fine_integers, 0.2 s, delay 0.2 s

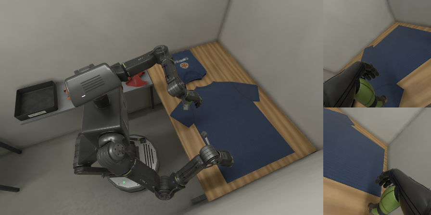R 549 -279 146, -1 -1 -100, 100 0 -1, 56, tips 15 11 124, 21 82 126, 4 83 125, -12 83 122, -27 82 111. L 467 13 235, 0 0 -100, -99 -14 0, 57, tips 15 -11 124, 21 -82 126, 4 -83 125, -12 -83 122, -27 -84 109. Base. Camera 219 -464 1042, 9 53 -84, 99 -17 -1
54862,-27948,14611,-22168,-22218,220,5643,1512,1127,12444,2096,8226,12554,405,8314,12538,-1244,8335,12172,-2691,8161,11059,46692,1283,23461,-23744,20546,17,5676,1519,-1089,12439,2097,-8226,12554,406,-8303,12537,-1247,-8332,12163,-2735,-8426,10927,0,0,0

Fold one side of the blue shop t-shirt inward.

58186,-30636,12110,-22253,-22106,227,3076,1560,2545,12346,2095,7059,12514,406,7321,12494,-1245,7268,12181,-2756,7481,10948,44955,4350,18204,-25074,18885,-13,3006,1568,-2578,12342,2096,-7058,12514,407,-7259,12492,-1247,-7251,12172,-2722,-7566,10917,7,-3,-3
